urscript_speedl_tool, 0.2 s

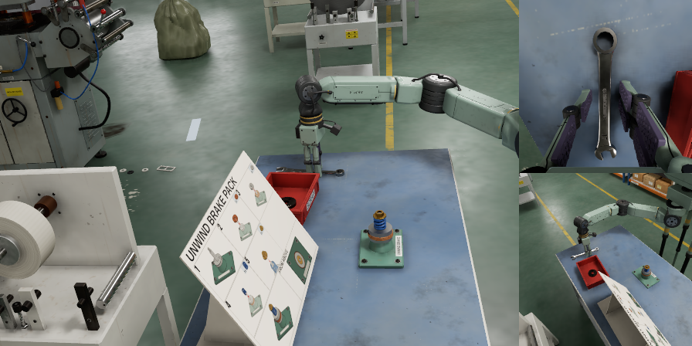R 65 810 1633, 0 100 0, -36 0 -93, 38. Base. Camera 830, -6 44 90, 99 13 0

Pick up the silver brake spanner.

speedl(in_tool([0.000, 0.000, 0.000, 0.00, 0.00, 0.00]), a=5)
rq_move(254)
set_base([0.000, 0.000, 0.00])
